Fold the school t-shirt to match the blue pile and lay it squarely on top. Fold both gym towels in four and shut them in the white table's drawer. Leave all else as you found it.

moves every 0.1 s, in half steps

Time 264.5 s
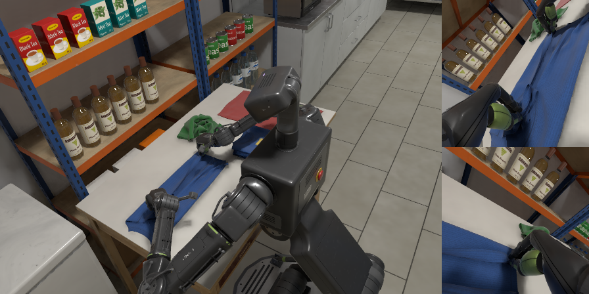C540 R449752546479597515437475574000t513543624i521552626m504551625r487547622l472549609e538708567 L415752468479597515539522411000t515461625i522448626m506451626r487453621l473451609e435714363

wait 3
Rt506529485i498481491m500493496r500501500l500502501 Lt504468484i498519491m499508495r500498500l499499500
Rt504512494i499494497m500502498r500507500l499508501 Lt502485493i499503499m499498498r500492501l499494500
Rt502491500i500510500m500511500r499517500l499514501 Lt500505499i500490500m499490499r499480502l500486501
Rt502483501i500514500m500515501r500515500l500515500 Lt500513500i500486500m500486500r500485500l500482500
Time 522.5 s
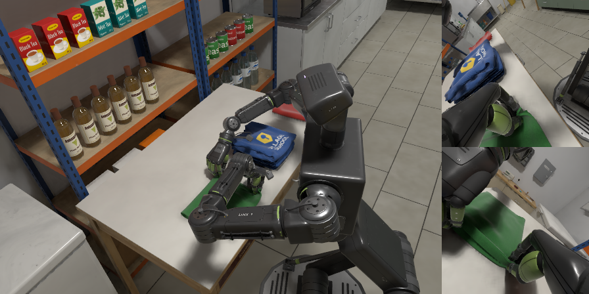C540 R470754511488598482447479418000t516532624i521546624m503546625r487547622l473549609e552696572 L509756488493599489446487417003t515468624i522450625m507450626r487452622l473451609e467699406

R497474490506500495500 L497476490505500496500
R497470490508500497500 L497470490505500496500
R497468490508500497500 L497470490505500496500
R497470490508498497500 L496470491505500496500r500501500
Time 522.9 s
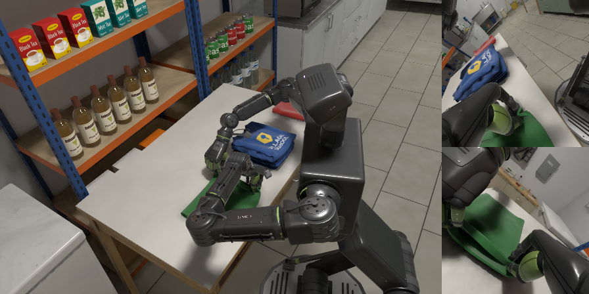C540 R469748510491599487446484417000t516532624i521546624m503546625r487547622l473549609e550693572 L508751486495600492446491417003t515468625i522450626m508450626r487452621l473451609e465698402

R497472490508498497500 L496472491505500496500
R497476490505500496500 L497478492503500498500
R498480491503500498500t503536483 L500482493503500498500
hold
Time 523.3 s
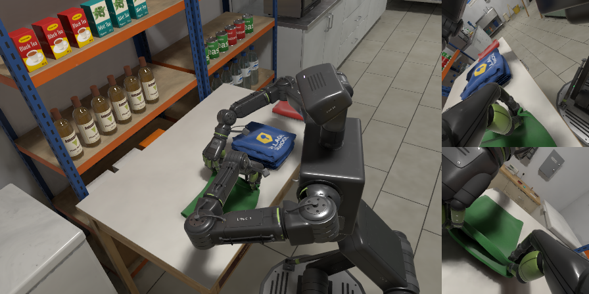C540 R468744508494599491446489416000t516532624i521546624m503546625r487547622l473549609e547691572 L507746485497600495445495416003t515468624i522450626m508450626r487453621l473451609e465697399

R500494497502500499500 L500496497
hold
hold
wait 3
R500500497
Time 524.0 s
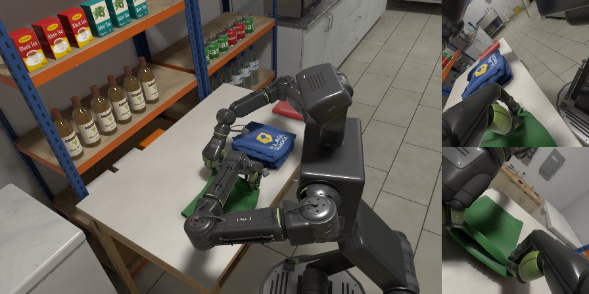C540 R468743508494599491446490416000t516532624i521546624m503546625r487547622l473549609e547691572 L507746485498600495445495416003t515468624i522450626m508450626r487453621l473451609e465697399

hold
hold
hold
R500490493504500499500 L500490493504500499500
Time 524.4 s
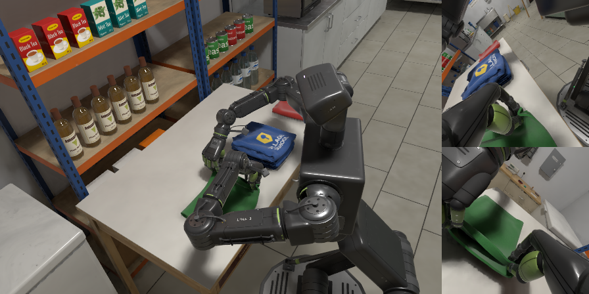C540 R468744508494599492446490416000t516532624i521546624m503546625r487547622l473549609e546691572 L507746485498600496445495416003t515468624i522450626m508450626r487453621l473451609e465697399

R495482486506500498500 L495482486506500498500
R490476480508500494500 L490476480508500497500
R489474478510500493500 L488474477509500496500
R486474475512500493500 L488474474510500493500
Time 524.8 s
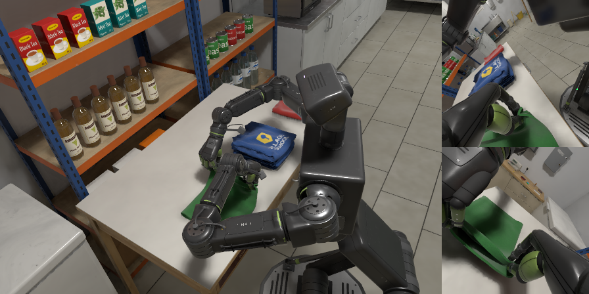C540 R466739505499600498446497416000t516532624i521546624m503546625r487547622l473549609e541689570 L505741482501600502445502416003t515467624i522450626m508450626r487453621l473451609e464696392

R484474472514502492500e454476482 L486474471511500492500
R480474467516502491500e442476473 L482476466514500492500
R478476461516500491500e439474469 L480478463514500492500
R476480455517498490500 L478480457514500492500
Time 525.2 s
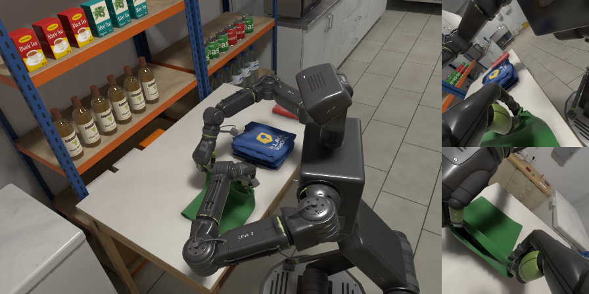C540 R462734498505599509446511416000t516532624i521546624m503546625r487547622l473549609e529684565 L501736475507599512446513417002t515467624i522450626m508449626r487453621l473451609e465698379

R473482455519500488500 L473480455517500490500
R471484452519500488500 L471484452517500490500
R470488450519500488500 L471490449516500488500e529516426
R470496450519500488500 L471496449516500488500e533518428
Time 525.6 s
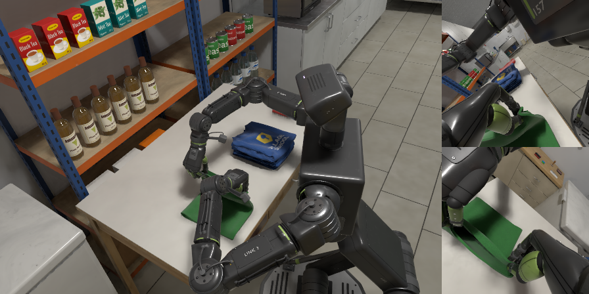C540 R455732488515596523448527419000t516532624i521546624m503546625r487547622l473549609e514679553 L494733465515596524448528419002t515467624i522450626m508449626r487453622l473451609e470702363

R471504452520500490500 L470504450517500490500e536522435
R471510452518500491500 L470512450517500490500
R472514453517500490500 L471516452516502491500
R473518455517500490500 L473520455514502489500
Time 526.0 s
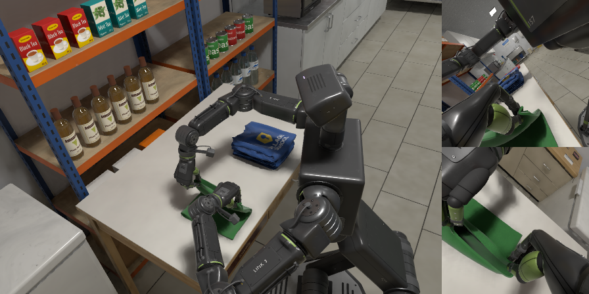C540 R449735479523591535450542424000t516532624i521546624m503546625r487547622l473549609e502677538 L488736455522591536450542424002t516466624i522449626m509449627r487453622l473451609e479707350

R476522461516498491500 L477522460513500490500
R479524466512498493500 L478524464511500492500
R482524469509500496500 L482526469510500493500
R485526474508500497500 L485528474508500494500
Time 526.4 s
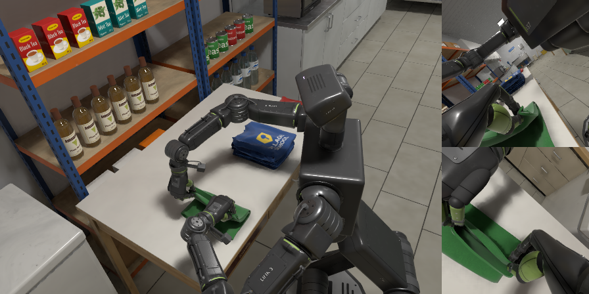C540 R444740471528586543453551428000t516532624i521546624m503546625r487547622l473549609e495679523 L483741448528586544454552428002t516466624i522449626m509448627r487453622l473451609e485711344

R486528478508500497500 L486528475506500495500
R488528481508500497500 L489526478506500498500
R490524483506500498500 L491526482506502498500
R494522485505500496500 L494524485505502496500
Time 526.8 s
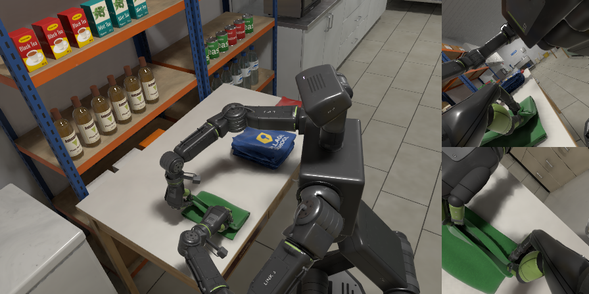C540 R442746467530583547455556431000t516532624i521546624m503546625r487547622l473549609e492682513 L480747443530583548455556431002t516466624i522449626m509448627r487453622l473451609e489714342

R496516491 L497518490503500498500
R499508496503500500500 L499508496e502498499
hold
hold
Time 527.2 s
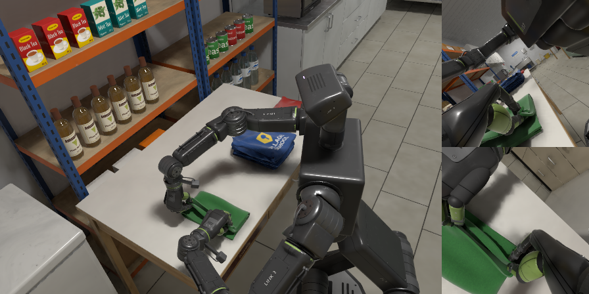C540 R441748466531582549455557432000t516532624i521546624m503546625r487547622l473549609e491684509 L480749442530582549455557431002t516466624i522449626m509448627r487453622l473451609e490715341

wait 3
R502498503
R502498506
hold
hold
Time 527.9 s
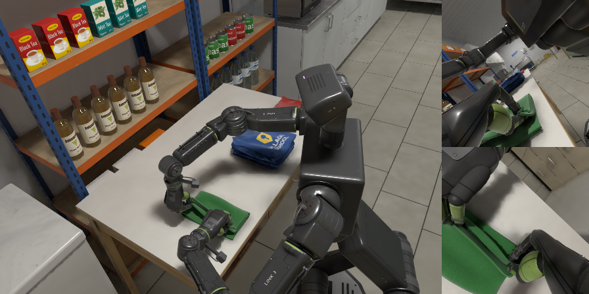C540 R441748466530582549455557432000t516532624i521546624m503546625r487547622l473549609e491684510 L480749442530582549455557431002t516466624i522449626m509448627r487453622l473451609e490715341

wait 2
R502498503499500498500t503534486i497485492m502493496r500501500l499502500 L503500500t503468486i497520491m496512494r500499500l499499500
Rt501520494i499502500m501503499r500508500l499506501 Lt501482494i499507497m496501497r500492501l500494500
R501500502t499500500i500515502m501516501r499514501l498517501 Lt500502499i499488501m497489499r499485500l498484501
Rt499491500i500519501m501519501r499520500l499521500 Lt500510501i499483501m499484499r500482501l499481501
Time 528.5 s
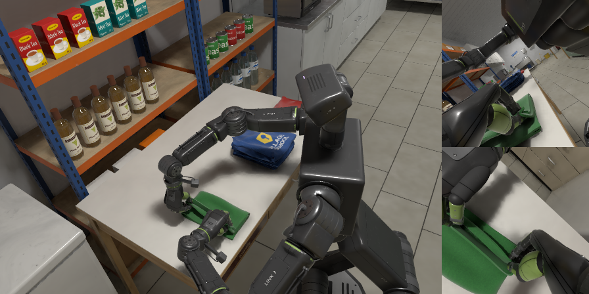C540 R441748466531582548455557431002t516535624i521552626m503552625r487554622l472555610e491684510 L480749442530582549455557431004t515465624i522447626m504445626r487446622l472445610e490715341

R503498500t499488500i499519499m501515499r500515500l500515500 Lt500512500i499482499m500484499r501488499l500487500
Rt499489500m501512499r501508499l501507499 Lt500511500i500484498r501491499l501494499
Rt500496500i500505500m501506500r501504500l501503499 L501498502t500504500i500495499m500497500l501495499
Rt500500501m500503501 Lt500500501r500497500
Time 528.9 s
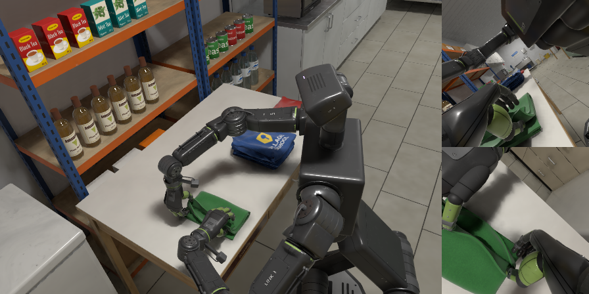C540 R441748466531582548456557431032t515523624i521570625m504570625r487568622l472570609e491684510 L480749442531582549455557431034t515477624i521428625m504430625r488431621l472431609e490715341

R503498500m500500501 Lt500499500i500503500
R503500500t500501500i500499500 L501500502
Re500514497
R503502500 L503500500
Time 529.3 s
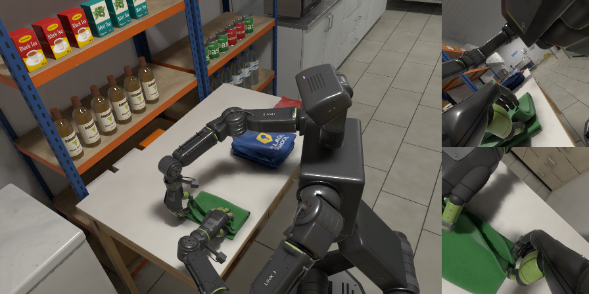C540 R441748466531582548456557431030t515524625i521569626m504570626r488570622l472572609e491685510 L479750442530582549455557431031t515476624i521430625m504431626r488430622l472428609e490715341

L503500500
R501500502
R500498497 L499498498
R496496491 L494496492
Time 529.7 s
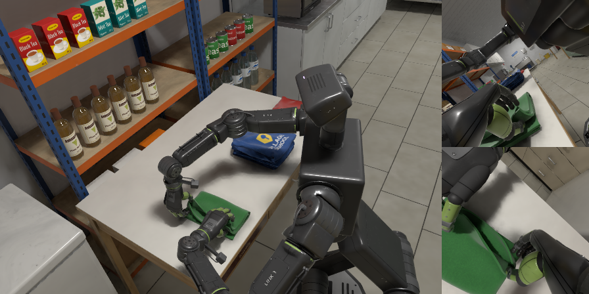C540 R441749466531582548455557431030t515524624i521569625m504570626r488570622l472572609e491686509 L479750442530582549455557431031t515476624i521430625m504431626r488430622l472428609e490715341

R492492486 L492492486
R490490483 L490490480
R488486481 L487488480
R488482481 L487484480
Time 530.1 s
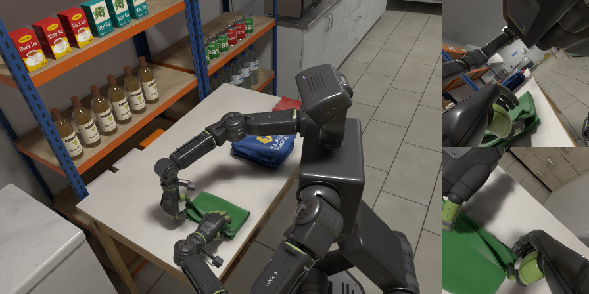C540 R438747462531582548456558431030t515524624i521569625m504570626r488570622l472572609e491686503 L477748438530582549455557431031t515476624i521430625m504431626r488430622l472428609e491714340

R490476480495500504500 L487476480494500502500
R490470480490500507500 L486470478489500506500
R491464482487500510500 L487464480486500508500
R494460485484500509500 L490460483484500509500
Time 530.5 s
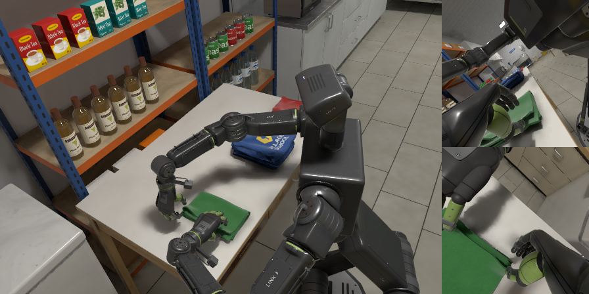C540 R435742457528586543453552428030t515524624i521569625m504570626r488570622l472572609e490683501 L473743433528586543454551428031t515476624i521430625m504431626r488430622l472428609e490709337

R499458488484500509500 L493458488484500509500
R502458493484504509500 L498460494483494508500e491462492
R507460500484508509500 L504462499483490508500e496464488
R512460506486510511500 L507464502484486509500
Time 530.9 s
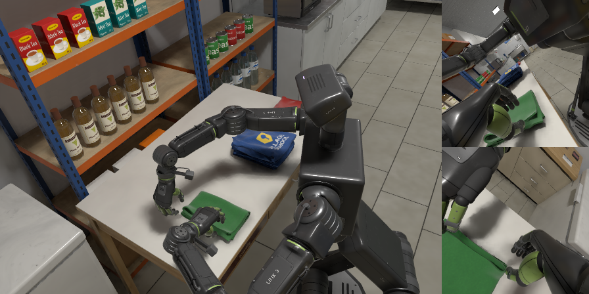C540 R435733455523592533448540424030t515524624i521569625m504570626r488570622l472572609e491681509 L472735430521592533454539421031t515476624i521430625m504431626r488430622l472428609e489702335

R516462508486512511500 L508468504486484508500
R517464510486512511500 L508470501485484506500
R517468512489512508500 L510472503486486505500
R518472514490510507500 L510476503489488506500
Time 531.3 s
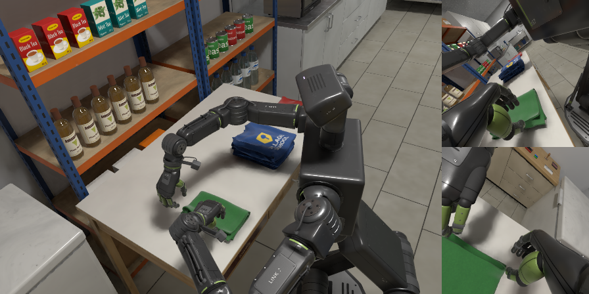C540 R437726456518596522439528426030t515524624i521569625m504570626r488570622l472572609e494679520 L473729430512596525461528412031t515476624i521430625m504431626r488430622l472428609e489697333

R518476514490508507500 L510480503491490504500
R517480512492508506500 L510484503494490505500
R513484510495506504500 L508488504495494504500
hold
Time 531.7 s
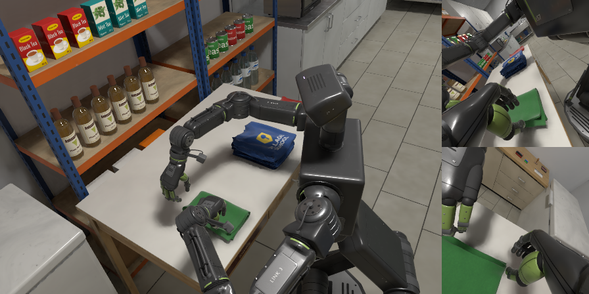C540 R440722458514598515434521428030t515524624i521569625m504570626r488570622l472572609e497678528 L474726431508598520467522408031t515476624i521430625m504431626r488430622l472428609e489694332

hold
hold
L503498500
hold
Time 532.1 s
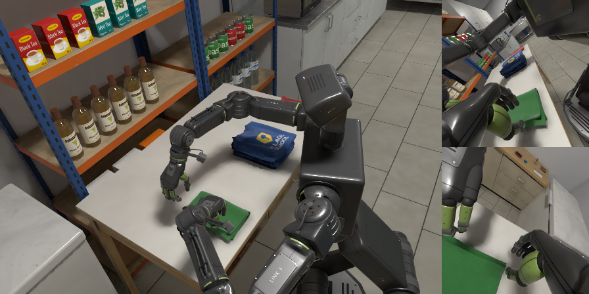C540 R440722458514598515434521428030t515524624i521569625m504570626r488570622l472572609e497678528 L474726431508598520466521408031t515476624i521430625m504431626r488430622l472428609e489694333

L505498504
hold
hold
hold
B498500499
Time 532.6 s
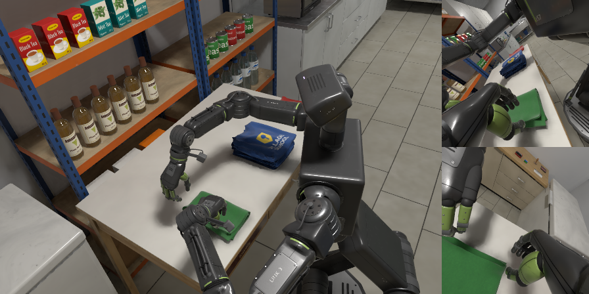C540 R440722459514598515434521428030t515524624i521569625m504570626r488570622l472572609e497678528 L474726431508598520466521408031t515476624i521430625m504431626r488430622l472428609e489694333

B493499497
R506496501 B484498493
B474497489
B465495485
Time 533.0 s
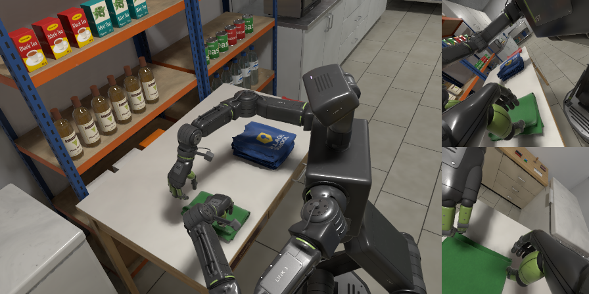C540 R449722461515598515432521430030t515524624i521569625m504570626r488570622l472572609e505678529 L482726432509598520464521409031t515476624i521430625m504431626r488430622l472428609e494694333

B458494481
B451494478
L500498503 B444494475
B439493473
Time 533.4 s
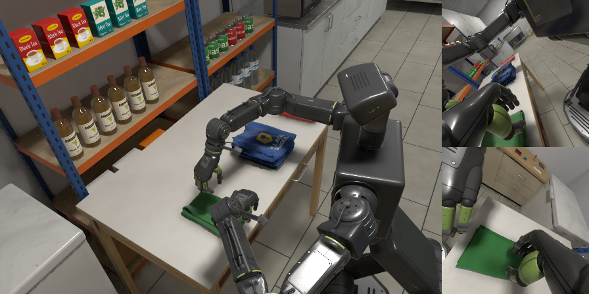C540 R473722465516598514427521435030t515524624i521569625m504570626r488570622l472572609e531678529 L503726435510598519458521412031t515476624i521430625m504431626r488430622l472428609e507694335

B435493471
B432492470
B430492469
B430492469
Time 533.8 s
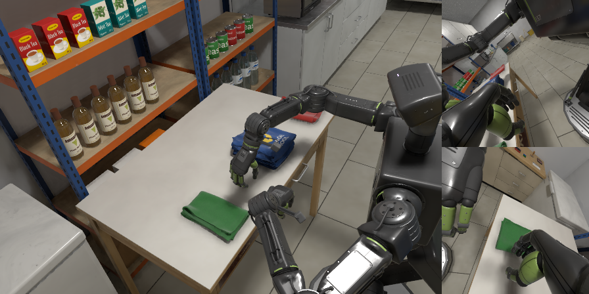C540 R505722469517598512422521441030t515524624i521569625m504570626r488570622l472572609e568678527 L533726436511598518450521416031t515476624i521430625m504431626r488430622l472428609e527694336

B431493469
B433493471
B436493472
B441493474
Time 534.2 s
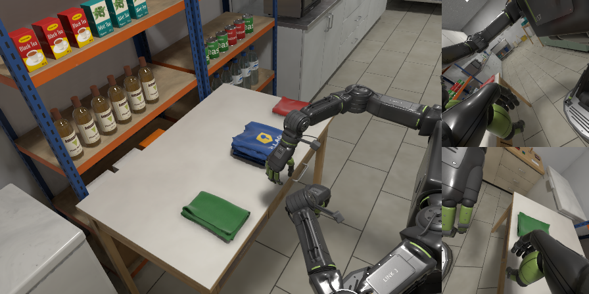C540 R536722469518598511417521448030t515524624i521569625m504570626r488570622l472572609e604678522 L561726434513598517443521421031t515476624i521430625m504431626r488430622l472428609e546694335

B447493476
B454494479
B461495482
B469496486
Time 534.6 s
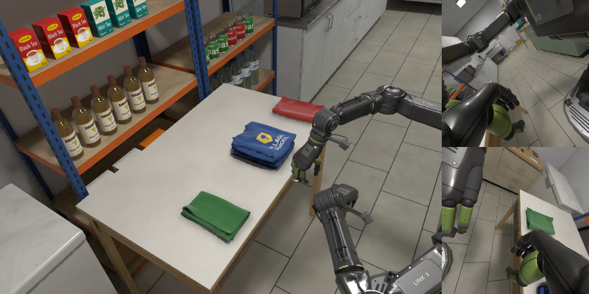C540 R557722469518598510414521454030t515524624i521569625m504570626r488570622l472572609e630678516 L579726432514598516438521424031t515476624i521430625m504431626r488430622l472428609e560694334

B477497490
B487498494
hold
hold
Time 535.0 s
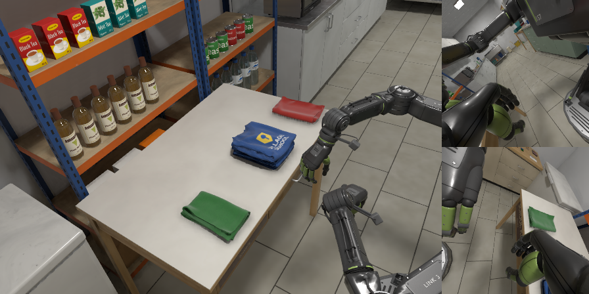C540 R562722468519598510413521455030t515524624i521569625m504570626r488570622l472572609e638678514 L584726431514598516437521425031t515476624i521430625m504431626r488430622l472428609e564694334

hold
hold
hold
hold
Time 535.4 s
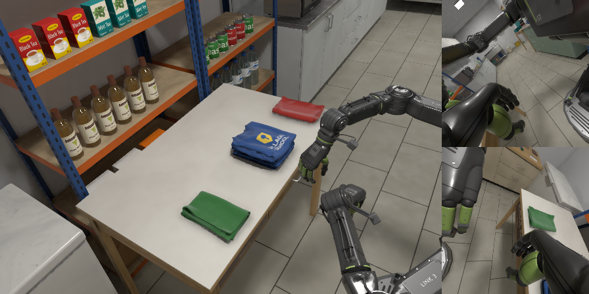C540 R562722468519598510413521455030t515524624i521569625m504570626r488570622l472572609e638678515 L584726431514598516437521425031t515476624i521430625m504431626r488430622l472428609e564694334

hold
hold
hold
hold
